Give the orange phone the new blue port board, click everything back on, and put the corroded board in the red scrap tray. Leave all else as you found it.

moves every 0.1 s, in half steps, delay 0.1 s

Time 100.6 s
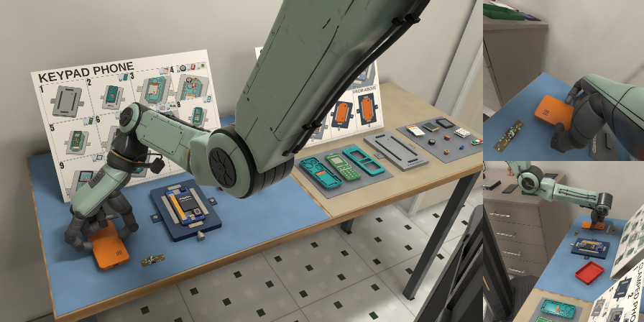C537 R439667396513596477414500449031t522522632i522591633m508554576r486552568e506585366

R500482500
R500482500
hold
hold
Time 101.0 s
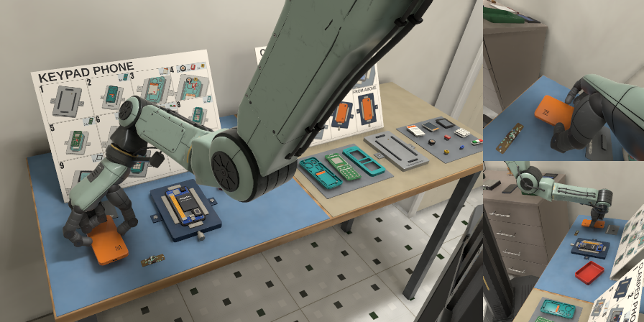C537 R439663396513597477414500449031t522522632i522591633m508554576r486552568e507585365

R500500500
hold
R502496502
R509482507
R519470515500502500500
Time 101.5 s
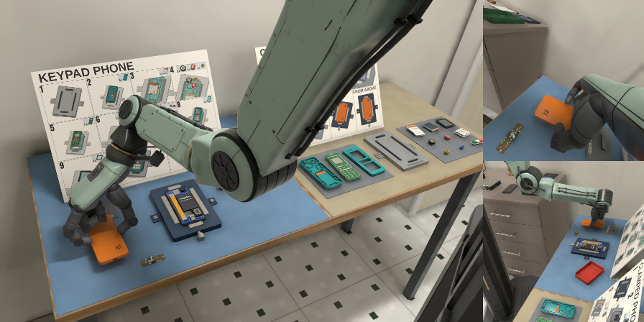C537 R439663396513596477414500449031t522522632i522591633m508554576r486552568e508585365

R542476533500504500500
R566492552
R575500558500504498500
R576500562
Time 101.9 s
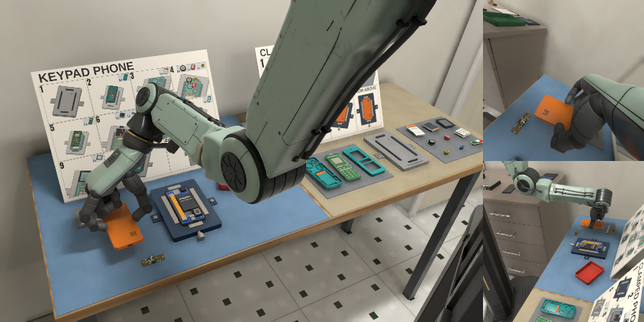C537 R452659406512597477412500452031t522522632i522591633m508554576r486552568e512586367

R577500560502504498500
R577500560
R577502560500502498500
R571502557500504498500
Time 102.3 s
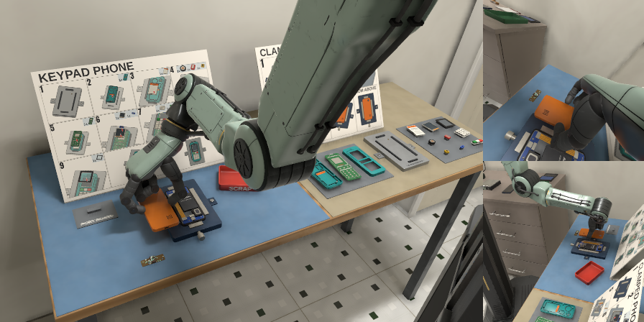C537 R467659418512597477411500454031t522522632i522591633m508554576r486552568e516584373

R550510540
R526518524
R512516510
R505508503502500500500
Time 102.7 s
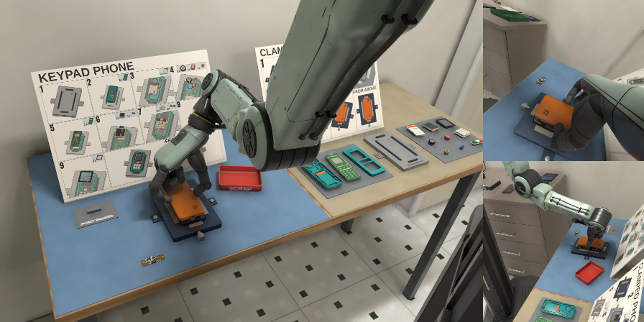C537 R476662425512596476410500456031t522522632i522591633m508554576r486552568e518582378

hold
hold
hold
R500506500
